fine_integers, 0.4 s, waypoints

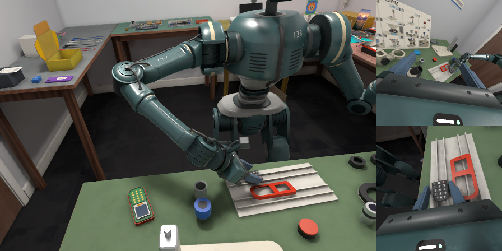R 399 -146 34, -13 76 -64, 98 18 0, 46. L 365 249 292, 67 -72 -19, -67 -69 25, 110. Base. Camera 871 -359 567, -82 5 -58, 10 99 -5
39904,-14616,3440,-15238,-18225,-7142,4615,36525,24900,29176,19407,-5587,14301,11000,0,0,0

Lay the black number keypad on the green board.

39884,-14606,3240,-15328,-18174,-7189,3315,36532,24909,29168,19407,-5586,14301,11000,1,1,-1
